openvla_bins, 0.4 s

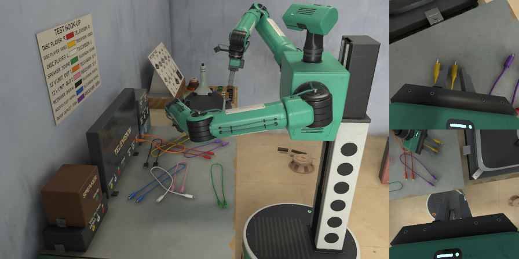R 172 -227 1665, -13 88 45, 11 -44 89, 22. L -15 27 1733, 36 60 71, 73 29 -62, 28. Base. Camera 809, -2 -90 -44

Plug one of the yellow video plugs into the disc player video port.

128 128 128 128 128 128 52 128 128 128 128 128 128 0 128 128 128
